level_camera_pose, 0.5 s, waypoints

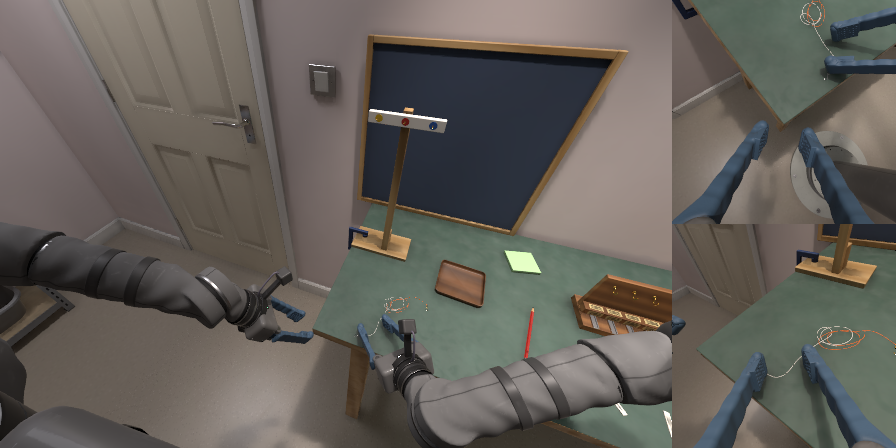R 92 611 307, -25 53 81, 94 -7 33, 46. L -81 600 306, 51 83 22, 40 0 -92, 40. Camera 633, 0 68 74, 100 0 0
R523653327475553581594493533046 L480650326551583522540500408040

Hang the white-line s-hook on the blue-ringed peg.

R522653327478553582595493531046 L480650327552583520535500406040
